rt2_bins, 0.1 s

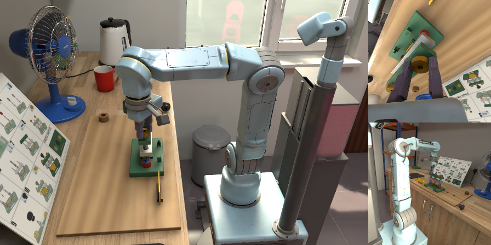R 408 157 156, 0 0 -100, 59 80 0, 28. Base. Camera 359 889 664, -8 -84 -54, -100 8 1

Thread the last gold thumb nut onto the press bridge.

0 130 126 128 127 127 88 188 128 128 128
